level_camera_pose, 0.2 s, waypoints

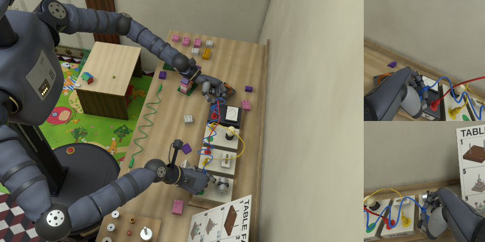R 118 1019 511, 38 74 56, 83 0 -56, 2, tips 19 34 106, 20 57 108, 7 45 62, -10 43 55, -22 42 50. L 184 1018 831, 27 52 -81, -95 1 -32, 0, tips 18 -36 105, 19 -57 108, 7 -45 63, -10 -43 56, -22 -42 51. Base. Camera 1104, 3 81 59, 100 -4 0
R529755378538574556583500444002t500500500i500500500m500500500r500500500l500500500 L546754458527552419405501468000t500500500i500500500m500500500r500500500l500500500 B500500500

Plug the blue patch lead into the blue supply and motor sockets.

R529755378538574556583500444000t501511494i501489493r500501499 L546754458527553419405501468000t501492497i502511493m500499499r500499499l500500499
